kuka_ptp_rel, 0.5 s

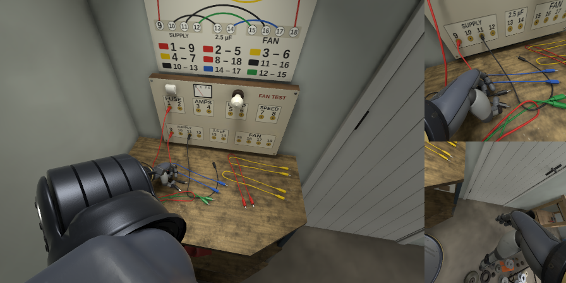R joints -9 4 -6 139 0 -100 1, 360 -193 160, -14 -6 -99, 98 10 -14, 96, tips 15 -12 123, 21 106 124, 4 106 125, -13 107 122, -28 104 102. L joints -22 1 58 103 54 -62 -12, 276 499 31, 31 -35 -88, -75 -67 1, 6, tips 17 -32 106, 18 -63 108, 6 -43 74, -10 -40 66, -21 -39 60. Torso joints 816. Base. Head 49 46. Camera 102 61 728, 46 53 -72, 76 -65 0

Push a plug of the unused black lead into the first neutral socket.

R: PTP_REL {A1 0.10, A2 -0.05, A3 -0.14, A4 -0.15, A5 -0.14, A6 0.00, A7 0.04}
L: PTP_REL {A1 -2.04, A2 4.85, A3 -8.03, A4 -7.26, A5 4.59, A6 7.94, A7 -2.61}
L: GRIP(6.7)
